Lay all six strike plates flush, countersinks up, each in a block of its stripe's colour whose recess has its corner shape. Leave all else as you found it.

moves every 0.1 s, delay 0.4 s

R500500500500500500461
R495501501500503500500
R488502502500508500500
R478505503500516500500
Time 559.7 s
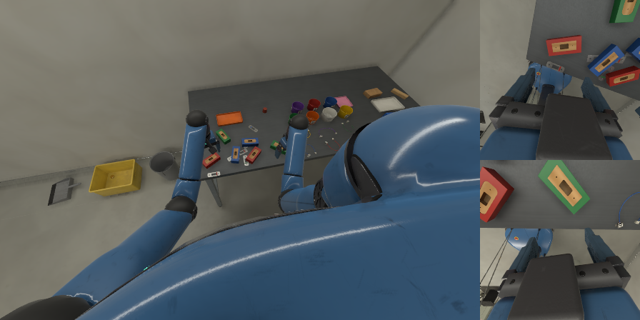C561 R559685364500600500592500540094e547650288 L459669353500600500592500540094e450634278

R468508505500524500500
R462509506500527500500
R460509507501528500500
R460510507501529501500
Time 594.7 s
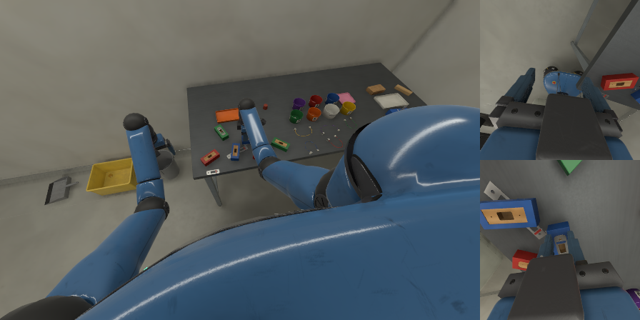C561 R502689393500600500495500600020e527636317 L405669350500600500592500540094e427634277

R504500500
R504499500
R505498500
R506499500
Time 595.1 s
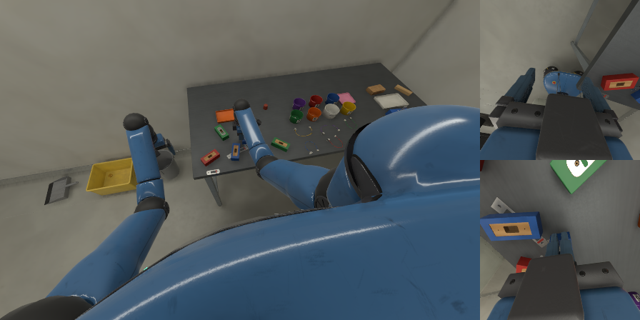C561 R501689393500600500495500600007e526636317 L405669350500600500592500540094e427634277

hold
R501500499
hold
hold
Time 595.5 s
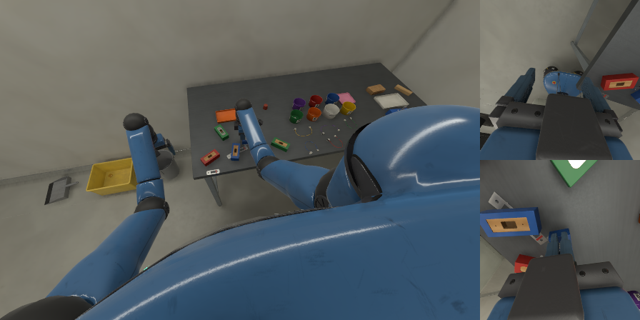C561 R503689393500600500495500600007e527636317 L405669350500600500592500540094e428634277

R501496500500500500540
R503492500500500500540
R506491500500500500540
R511492500499499500540
R518496501499499500540
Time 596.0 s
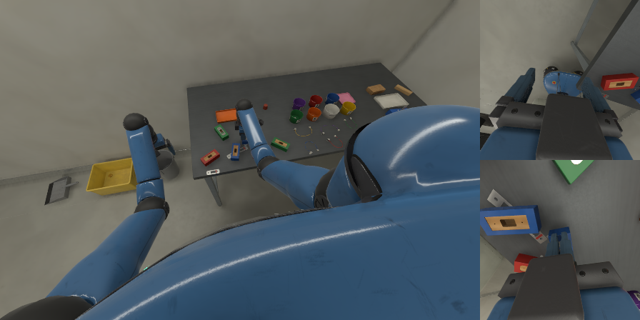C561 R503689393500600500495500600007e527636317 L405669350500600500592500540094e428634277

R522500501500499500526
R518504500
R511506500
hold
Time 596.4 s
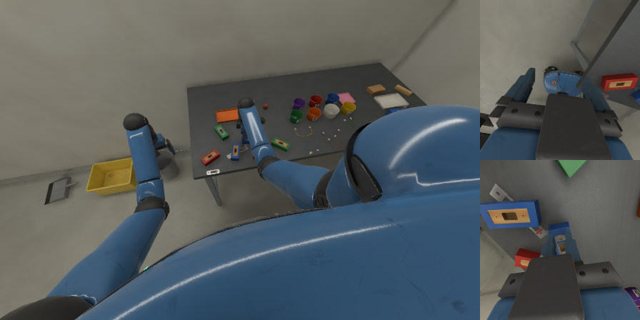C561 R507685393500600500494500600036e529636317 L405669350500600500592500540094e428634277

hold
hold
R500506500
R501513500
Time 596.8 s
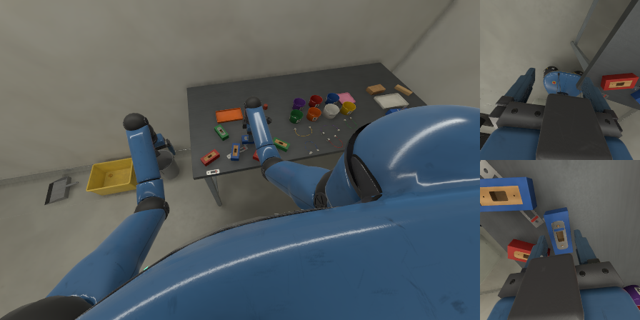C561 R513687393500600500493500600055e531637316 L404669350500600500592500540094e427634277

R501514500
R500511500
R500506500
hold
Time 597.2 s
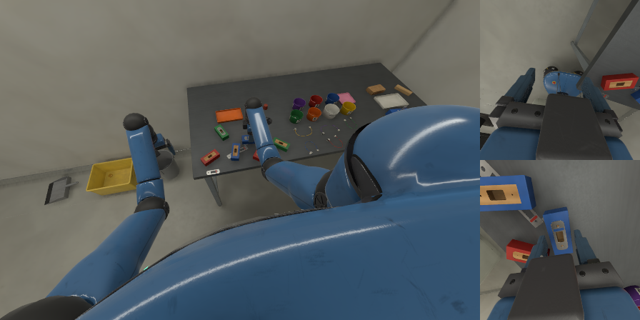C561 R514689393500600500493500600055e532637316 L405669350500600500592500540094e428634277

hold
R500500500500500500486
hold
hold
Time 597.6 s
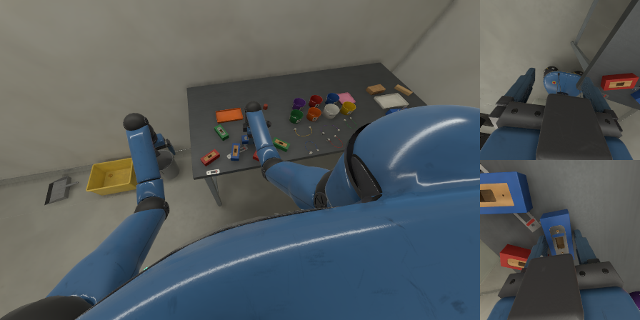C561 R514694393500600500493500600055e532637316 L405669350500600500592500540094e428634277

hold
R500499499
hold
R500499500500500500495
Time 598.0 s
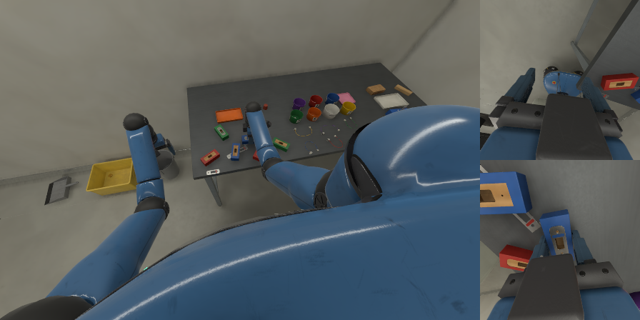C561 R514694393500600500493500600045e532637316 L405669350500600500592500540094e427634277

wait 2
R500497500
R500494500
R500495505501501500500
R500497511
R500498517500501500500
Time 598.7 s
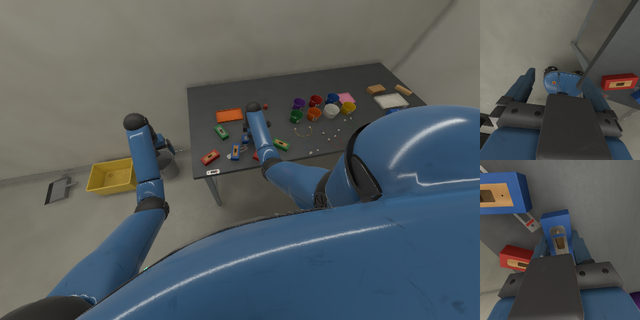C561 R514693393500600499493501600045e532637316 L405669350500600500592500540094e428634277

R501500521500502500500
R501501520500502500500
R500501514
R500502507501501500500
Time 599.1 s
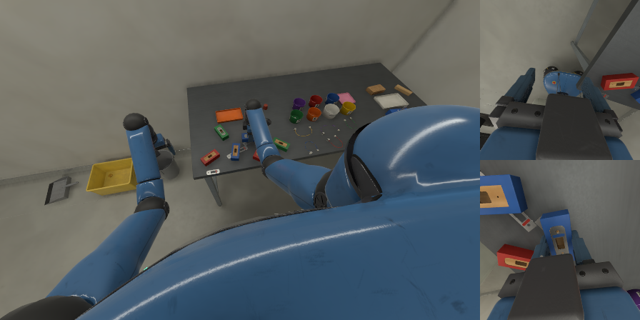C561 R514692398500600500494500600045e531634320 L405669350500600500592500540094e427634277

R500503501501501500510
hold
R500500499
hold
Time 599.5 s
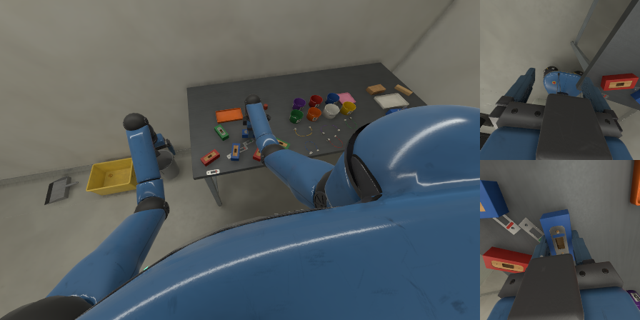C561 R514693405500600500497500600045e530629326 L405669349500600500592500540094e428634276

hold
hold
hold
hold
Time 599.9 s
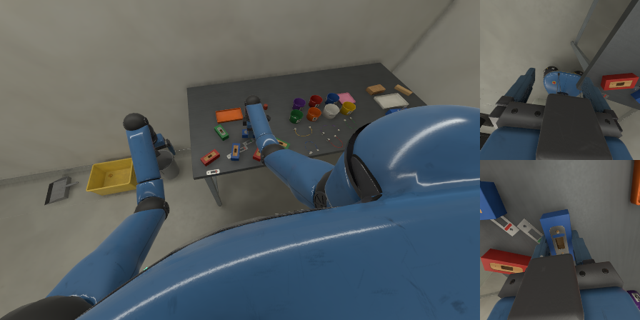C561 R514694404500600500497500600055e530629326 L405669350500600500592500540094e428634277

hold
R500486500
R500475499500501500500
R497479496500506500500
R494490491500512500500
R490496485500521500500
R487499479499529500500
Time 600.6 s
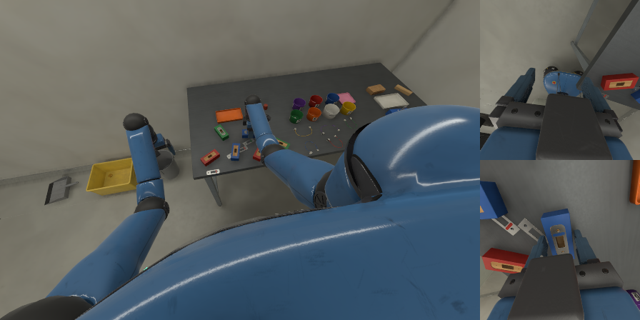C561 R514689404500600501497499600055e530630326 L405669350500600500592500540094e428634276

R485500477499532501500
R485500477500532501500
R485500477500532500500
R485500477500533500500
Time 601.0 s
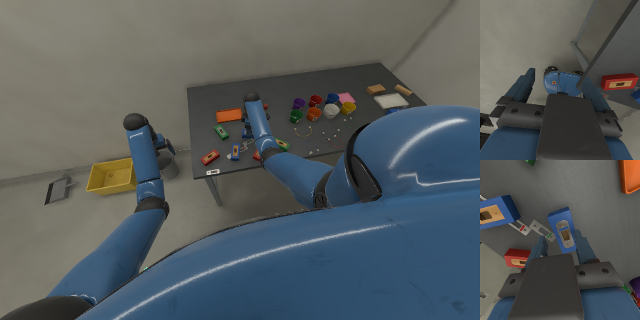C561 R510685399500600500523500597055e529633321 L405669350500600500592500540094e427634277

R486500478500533500500
R485500478499532500500
R485500477499533500500
R485500477500533500500
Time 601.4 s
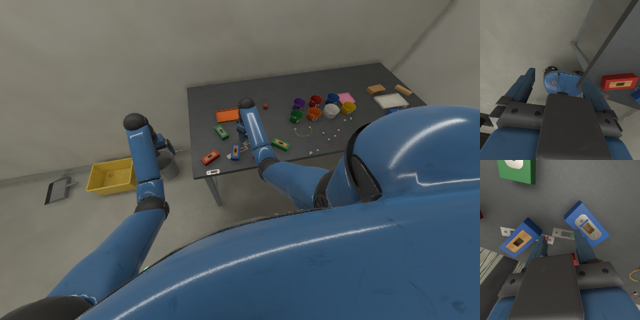C561 R504685389500600501567500575055e528639312 L405669350500600500592500540094e427634277

R486501478500531501500
R488501480500528501500
R491504486499520500500
R494506492499512500500
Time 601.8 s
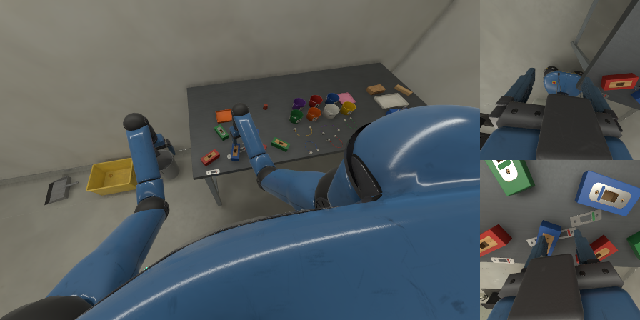C561 R497685379501600500595499532055e527642305 L405669350500600500592500540094e428634277

R497504497500506500500
R500501499
hold
hold
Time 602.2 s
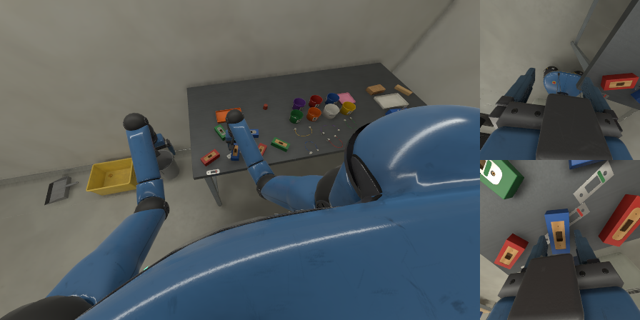C561 R492687372500600500600500496055e526644301 L405669350500600500592500540094e428634277

hold
hold
R501507501
R501513502500501500500
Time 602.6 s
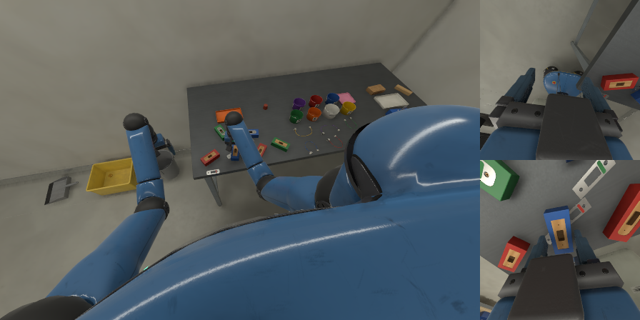C561 R492687371500600500600500493055e526644301 L405669350500600500592500540094e427634277

R501513501
R501511500
R500507499
R500502499
hold
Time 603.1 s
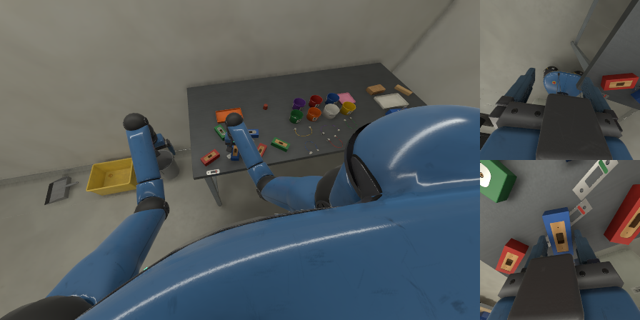C561 R492691372500600500600500492055e527644300 L405669350500600500592500540094e428634277

R500499500500500500486
hold
R500500500
hold
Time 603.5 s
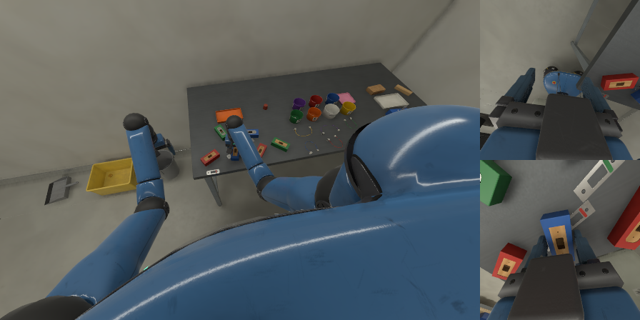C561 R492694371500600500600500492055e527645300 L405669350500600500592500540094e428634277

hold
hold
hold
R500500500500500500495
hold
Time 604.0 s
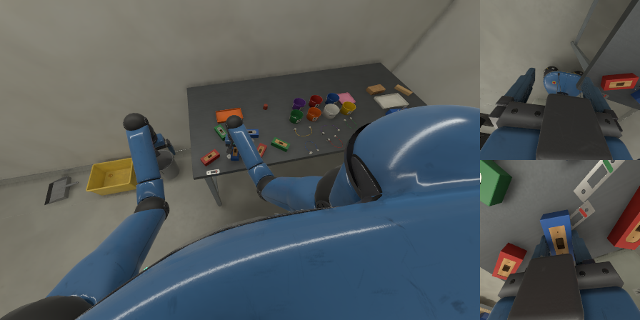C561 R492694372500600500600500492045e527645300 L405669350500600500592500540094e428634277

hold
hold
hold
R501500500
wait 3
R500498500
R500496499
R498495499500497500500
R496497498500494500500
R493498497500490501500
R492499496500488501500
R491500496500487500500
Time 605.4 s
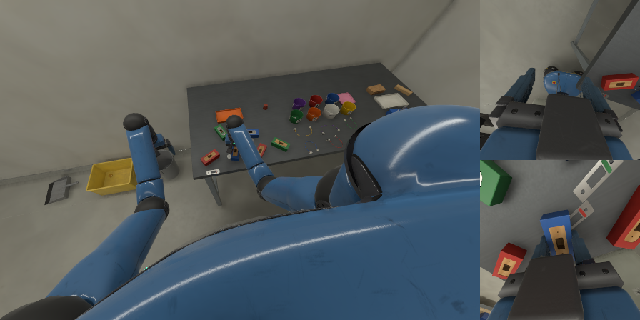C561 R492693371500600500600500493045e527645300 L405669350500600500592500540094e428634277

R492500496500487500500
R493500497500490500500
R495501498500493500500
R497503499500496500500
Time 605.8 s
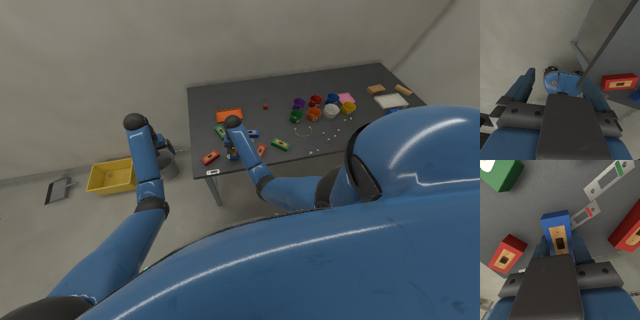C561 R489692370500600500599500511045e526644300 L405669350500600500592500540094e428634277

R499504499500498500510
hold
hold
hold
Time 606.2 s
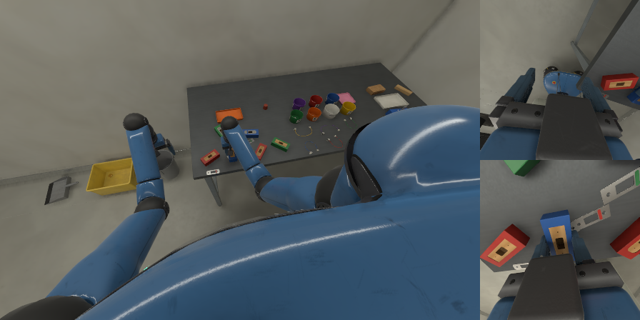C561 R486693369500600500597500523045e525644300 L405669350500600500592500540094e428634277

hold
hold
R500486500
R501475500500501500478
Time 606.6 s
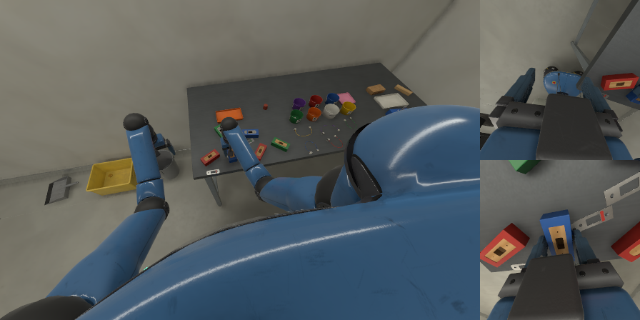C561 R486694369500600500597500524055e525644299 L405669350500600500592500540094e428634277

R502479501500506500500
R505490502500512500500
R508496505500519500500
R511499507500526500500
R512500507500530500500
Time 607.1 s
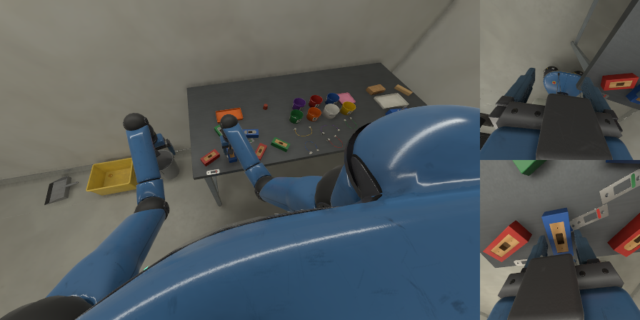C561 R487687369500600500598500522055e525644300 L405669350500600500592500540094e428634277

R512500507500530500500
R512500507500530500500
R512500507500530500500
R512500506500530500500
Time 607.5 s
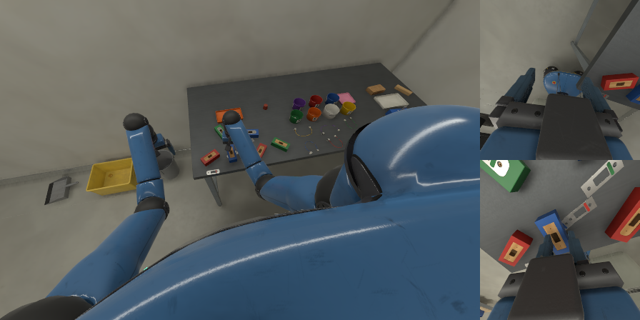C561 R491686371500600500599500488033e526644301 L405669350500600500592500540094e428634277

R512500506500529500500
R511500506500528500500
R510501506500526500500
R508503505500519500500
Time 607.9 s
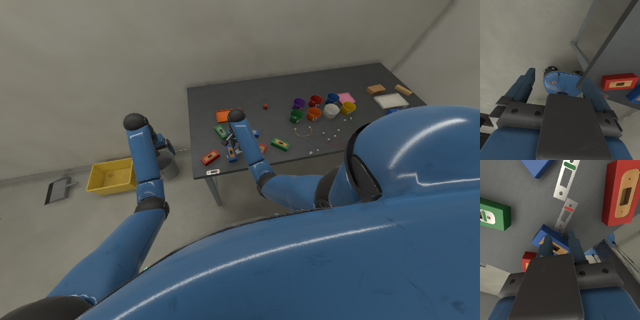C561 R496686375500600500583500445033e527644303 L405669350500600500592500540094e428634277

R505505503500511500500
R502504501500505500500
hold
hold
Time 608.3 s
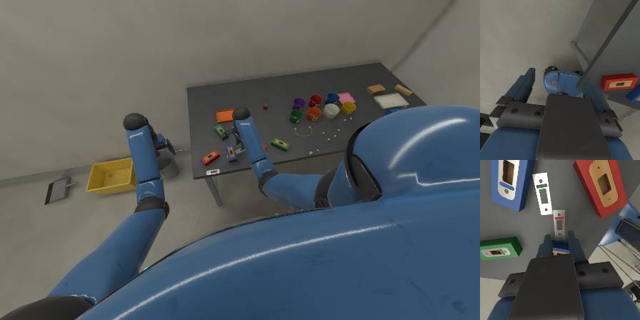C561 R501686377500600500554500416033e529643304 L405669350500600500592500540094e427634277

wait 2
R498508499
R497517498
R498519499
R500517500
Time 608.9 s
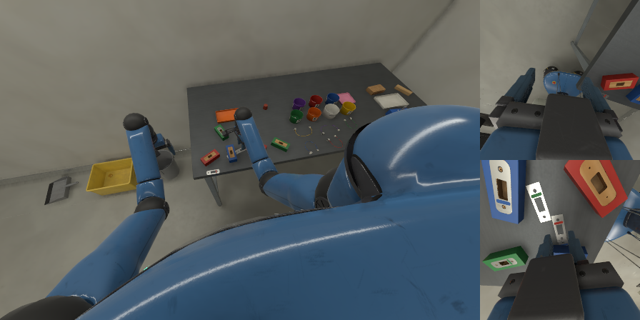C561 R501688378500600500548500412033e529643304 L405669350500600500592500540094e428634277

R500513499
R500509499
R500504500
hold
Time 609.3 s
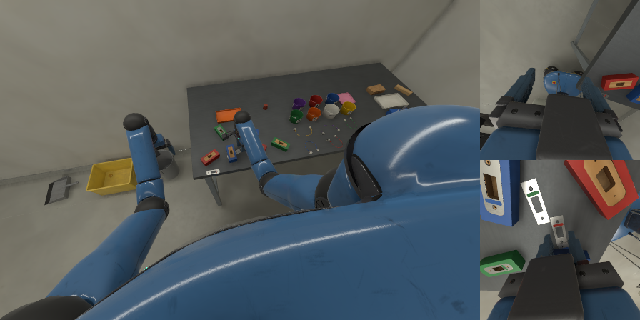C561 R500695377500600500548500412033e529644303 L405669350500600500592500540094e428634277

R500502500500500500497
L500500501
hold
hold
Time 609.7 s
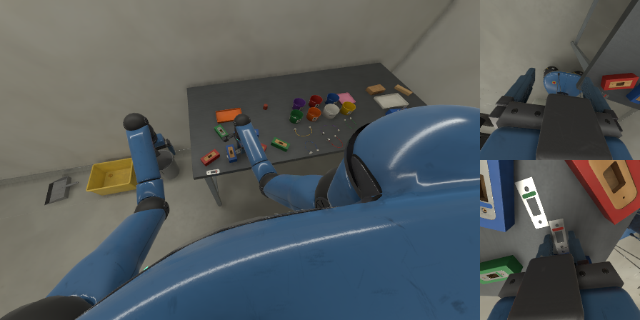C561 R500697378500600500548500412033e529644303 L405669350500600500592500540094e427634277

hold
R500502500500500500497
hold
R500502500500500500497
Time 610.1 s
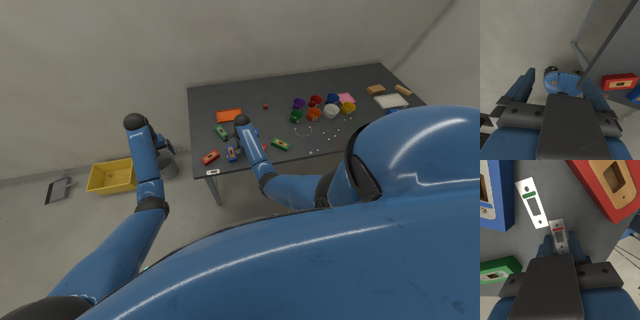C561 R500697377500600500548500412031e529644303 L405669350500600500592500540094e428634277

hold
R500502500500500500497
hold
hold
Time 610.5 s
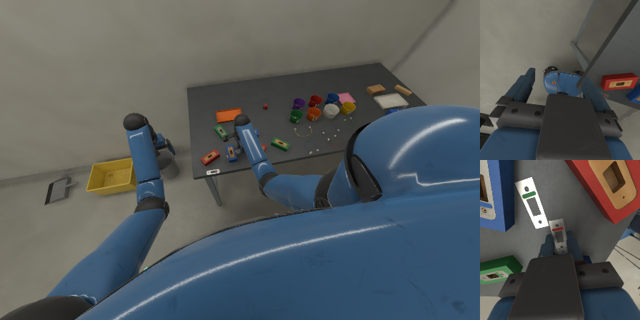C561 R500697378500600500548500412025e529644303 L404669350500600500592500540094e427634277

R500502500500500500496
R500502500500500500508
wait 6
R503502501
R507502502
R510502503
R510502502
R508502501
hold
